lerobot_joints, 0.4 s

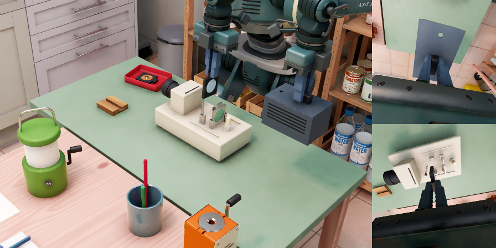R joints 114 -16 -101 66 -66 83 -101, 416 163 209, 7 1 -100, 2 100 1, 7. L joints -31 115 40 92 111 -95 107, 427 431 262, 1 0 -100, -100 2 -1, 14. Torso joints 347. Base. Camera 1338 912 854, -61 -55 -56, -68 73 3
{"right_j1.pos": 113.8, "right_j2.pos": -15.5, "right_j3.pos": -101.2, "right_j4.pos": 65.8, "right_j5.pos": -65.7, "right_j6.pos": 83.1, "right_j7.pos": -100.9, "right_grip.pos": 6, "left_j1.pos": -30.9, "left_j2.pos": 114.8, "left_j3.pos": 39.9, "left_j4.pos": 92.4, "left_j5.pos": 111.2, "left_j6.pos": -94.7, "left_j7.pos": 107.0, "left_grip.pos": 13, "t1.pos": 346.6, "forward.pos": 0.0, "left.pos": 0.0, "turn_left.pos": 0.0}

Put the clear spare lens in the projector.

{"right_j1.pos": 110.0, "right_j2.pos": -15.9, "right_j3.pos": -104.0, "right_j4.pos": 67.7, "right_j5.pos": -68.4, "right_j6.pos": 79.1, "right_j7.pos": -99.4, "right_grip.pos": 4, "left_j1.pos": -30.8, "left_j2.pos": 114.8, "left_j3.pos": 39.9, "left_j4.pos": 92.4, "left_j5.pos": 111.3, "left_j6.pos": -94.8, "left_j7.pos": 107.0, "left_grip.pos": 8, "t1.pos": 346.7, "forward.pos": 0.0, "left.pos": 0.0, "turn_left.pos": 0.0}
